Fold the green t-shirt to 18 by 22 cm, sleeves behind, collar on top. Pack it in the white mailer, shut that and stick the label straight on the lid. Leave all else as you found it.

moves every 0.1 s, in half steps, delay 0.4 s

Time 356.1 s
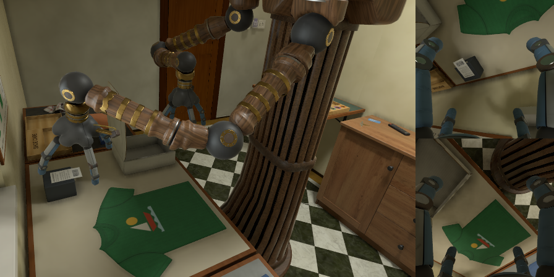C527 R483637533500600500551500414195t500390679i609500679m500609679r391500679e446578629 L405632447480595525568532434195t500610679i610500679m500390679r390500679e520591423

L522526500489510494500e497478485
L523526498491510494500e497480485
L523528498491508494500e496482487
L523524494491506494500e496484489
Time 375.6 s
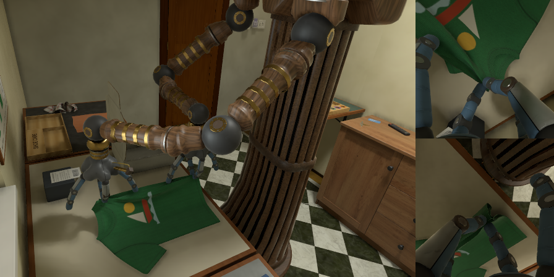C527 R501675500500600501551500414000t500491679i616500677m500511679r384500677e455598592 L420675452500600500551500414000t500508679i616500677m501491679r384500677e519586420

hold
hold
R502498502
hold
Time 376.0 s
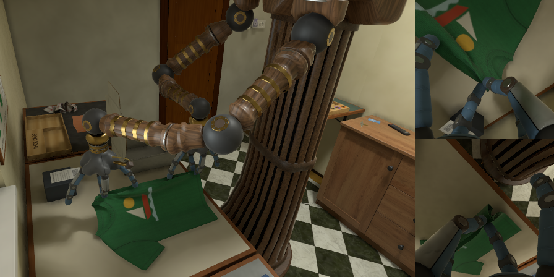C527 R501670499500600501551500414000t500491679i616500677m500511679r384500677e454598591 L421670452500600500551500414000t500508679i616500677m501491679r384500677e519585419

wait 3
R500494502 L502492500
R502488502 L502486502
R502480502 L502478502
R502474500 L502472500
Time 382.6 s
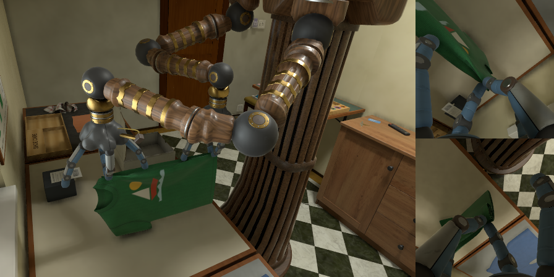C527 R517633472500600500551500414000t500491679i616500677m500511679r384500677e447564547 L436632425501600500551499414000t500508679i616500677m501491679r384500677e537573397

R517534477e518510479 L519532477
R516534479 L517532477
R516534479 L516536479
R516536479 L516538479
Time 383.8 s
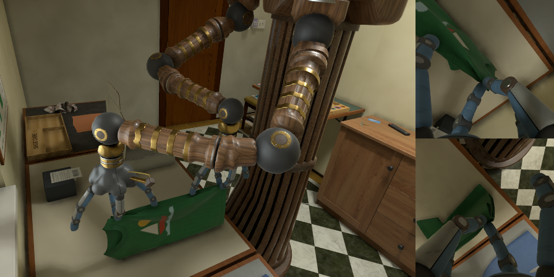C527 R526655456500600500551500414000t500491679i616500677m500511679r384500677e460574535 L446655408501600500551500414000t500508679i616500677m501491679r384500677e550582396

hold
hold
hold
hold
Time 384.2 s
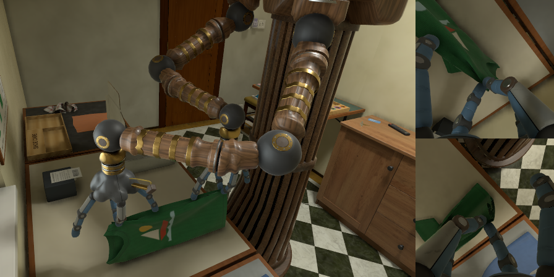C527 R527658455500600500551500414000t500491679i616500677m500511679r384500677e461575534 L447658407501600500551499414000t500508679i616500677m501491679r384500677e550582396

hold
R501498504
L501498504
hold
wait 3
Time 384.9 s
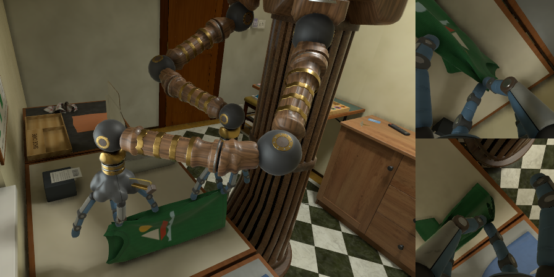C527 R527658455500600500551500414000t500491679i616500677m500511679r384500677e461575535 L447658407501600500551499414000t500508679i616500677m501491679r384500677e550582396

hold
R499498506e496494499 L499498506
R498500510498502500500 L498498510
R495502513 L495500513498500500500
R495504517496500499500 L493502517496500499500
R492504521496500497500 L490504520496500499500
R492506523496500497500 L490506522494500497500e474492507
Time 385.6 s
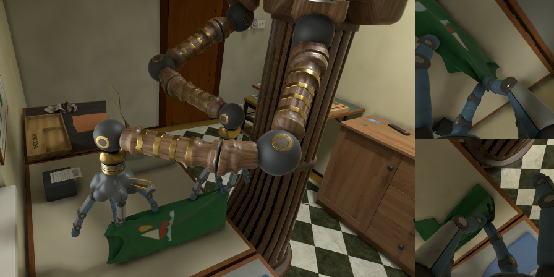C527 R526658456500600499551499414000t500491679i616500677m500511679r384500677e460575535 L446658408501600500551499414000t500508679i616500677m501491679r384500677e550583397

R491510525494500497500 L490508522494500497500
R489512524494500497500 L487510524494500497500
R490514522493500495500 L490514522493500497500
R490518520491500494500 L492516521491500496500
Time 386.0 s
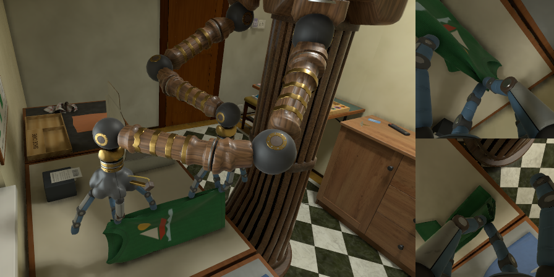C527 R525659459502600497550496414000t500492679i616500677m500511679r384500677e457576541 L444660412502600497551496414000t500508679i616500677m501491679r384500677e546582398

R492522521491500494500 L492518519491500496500
R492524519491500496500e488514542 L490522519491500494500
R493526517489500496500e490514541 L493526517489500494500
R493528515489500494500 L493528517489500496500
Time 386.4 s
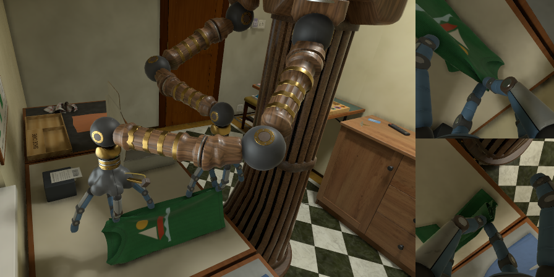C527 R522663463505599491550490414000t500492679i616500677m500512679r384500677e454580550 L442663416505600491551490414000t500508679i616500677m501491679r384500677e540582401

R495530515491500494500 L493528517491500496500
R495530515491500494500 L493528515491500494500
R493530515489500494500 L495530515489500494500
R493532515491500494500 L495532515489500496500
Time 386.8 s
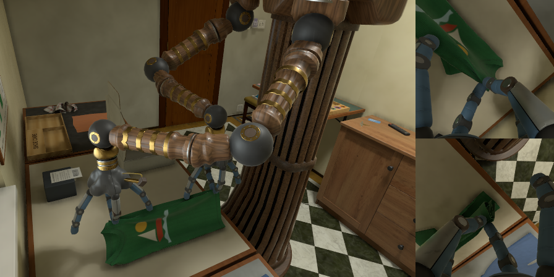C527 R520669466509598483550481415000t500492679i616500677m500512680r384500677e452584560 L440669419509598484550482416000t500508679i616500677m501491679r384500677e534583405

R493532515491500494500 L495532515491500496500
R493530515489500494500 L495530515491500494500
R493528517489500494500 L493526517489502494500
R492526519491500494500e498508540 L491524517489502496500
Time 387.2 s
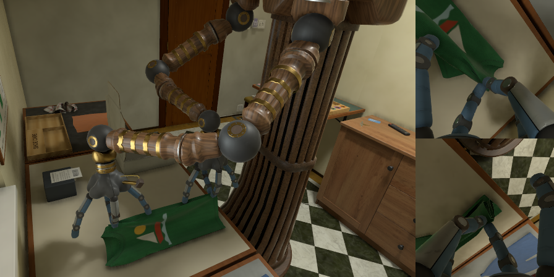C527 R519676469514596477549473417000t500492679i616500677m500512680r384500677e451589569 L438676421514596477549473417000t500508679i616500677m501491679r384500677e527584411

R490524519491500496500e496506540 L490522519491500496500
R490522519491500496500e498508542 L492522519491500494500
R492522521491500494500e500508545 L492520519489500494500
R490522522489500494500e499506547 L490520520489500496500
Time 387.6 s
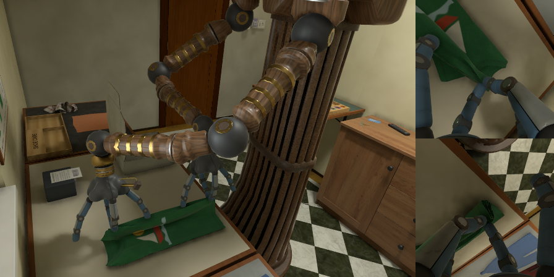C527 R517683472518594470547465419000t500492679i616500677m500512680r384500677e452592579 L437683424518594470547465419000t500508679i616500677m501491679r384500677e520586418

R490520520489500494500 L490520522491500496500
R490518520491500494500 L490518522491500496500
R490518522491500494500 L490516522491500496500
R489516524491500494500 L489514524491500494500
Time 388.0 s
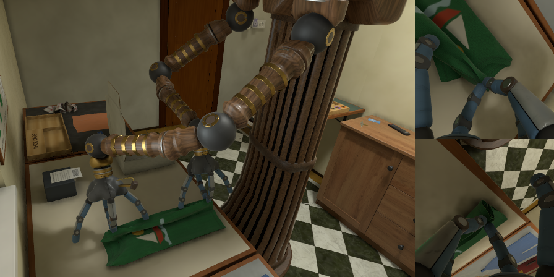C527 R515688476521590463546457422000t500492679i616500677m500512680r384500677e452594589 L434688428522590463546457422000t500508679i616500677m501491679r384500677e513586427

R489514524491500494500 L489512524491500494500
R487512526493500497500 L489510524493500497500
R487510526494500497500 L489510524494502499500
R487510524496500497500t500523484 L489508526496502499500
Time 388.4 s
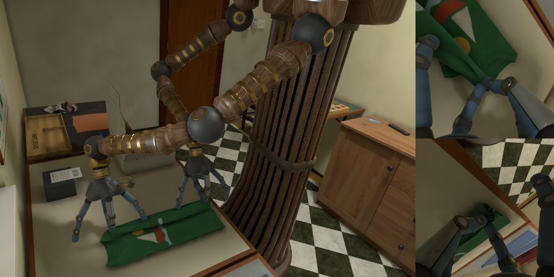C527 R512692480525586456544450426000t500492679i616500677m500512680r384500677e452595598 L432692432526586457544450426000t500508679i616500677m501491679r384500677e505587438

R488508522 L489506524496500499500
R490506522498500500500 L490504520496500499500
R492504519496500497500 L493502517
R493502515 L495500515498500500500
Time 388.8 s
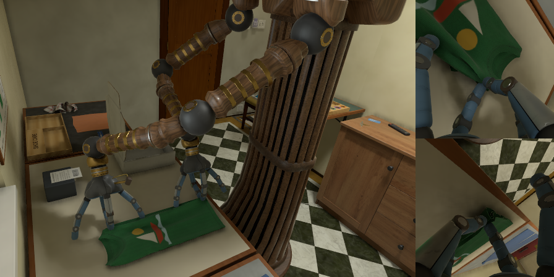C527 R509695485528583452542445428000t500492679i616500677m500512680r384500677e452594606 L429695438528584453543445428000t500508679i616500677m501491679r384500677e500587450

R496502511 L496500511
R499500508 L499498508
R499500504 L501498504
hold
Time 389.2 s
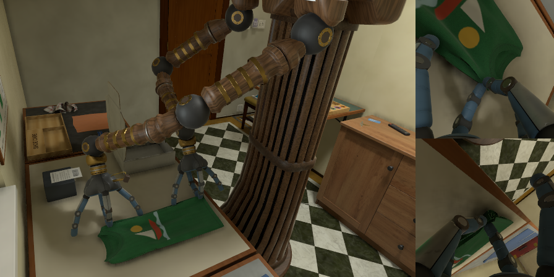C527 R507696489529582451542443429000t500492679i616500677m500512680r384500677e451592610 L426696441529582451542443429000t500508679i616500677m501491679r384500677e496586459

hold
R502498500498500500500
hold
hold
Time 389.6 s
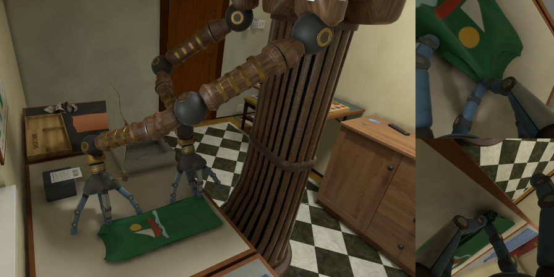C527 R506696490529582451541443429000t500492679i616500677m500512680r384500677e450592611 L425696443529582451542443429000t500508679i616500677m501491679r384500677e495586462

hold
hold
R502500498 L507496497
R505502497
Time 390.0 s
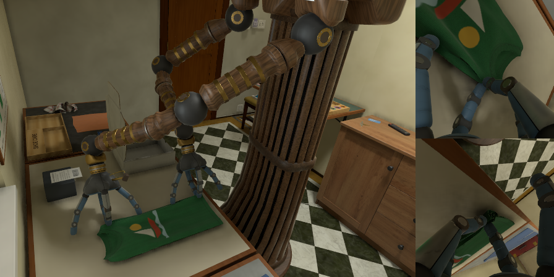C527 R506696490529582450541442429000t500492679i616500677m500512680r384500677e450592611 L425696443529582451542443429000t500508679i616500677m501491679r384500677e495586462

L507496497
hold
R502498500
hold
hold
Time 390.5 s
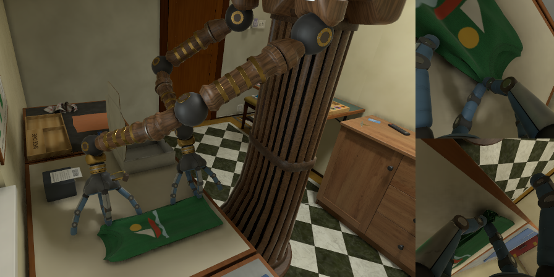C527 R507696490529582450541442429000t500492679i616500677m500512680r384500677e451592611 L426696442529582451542443429000t500508679i616500677m501491679r384500677e496586460

hold
R502498500t500520486i503500499m500468477r497500499 L504496501498500498500t500480486i503500499m499530478r497500499
R500496500502498500500t500506493i514500493m500485488r486500493 Lt500494493i514500493m499513489r486500493
Rt500489499i521500487m500505497r479500488 Lt500513500i518500490m500492497r483500491
R502496500t500485500i524500484m500513500r474500483 L504496501t500516501i522500486m500484500r479500487
R502496502t500483502i518500487m501517502r483500487 L504494501t500517502i519500486m500480503r484500489
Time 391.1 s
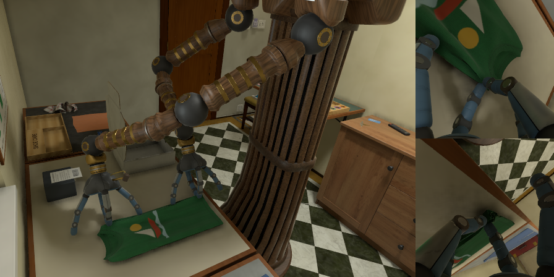C527 R506696490529582450541442429000t500492679i616500677m500512680r384500677e451592611 L426696442529582451542443429000t500508679i616500677m501491679r384500677e495586462

R502494502t500490502i512500491m500513503r489500491 L504492503t500508501m500487504r488500490
R502494502t500497501m500505501r497500497 L504492501i507500494r493500494
R502494502t500501500m500500501r497500497 L504492501m499500500r495500496
R502494502m500499500r495500496 L504490503m500501500
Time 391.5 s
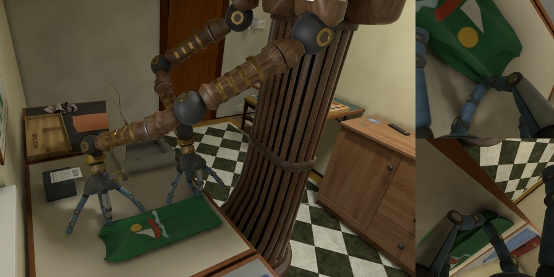C527 R506696490529582451542443429017t500481678i638500664m500517677r360500663e450590610 L426696443530582450542442430018t500520679i636500665m500483677r364500666e495586463

R502492502 L501490504
R499490504502500502500 L501488504502500500500
R499486506504500503500r499500499 L501484506504500503500
R499480508506500503500 L501476506506500503500e501488474
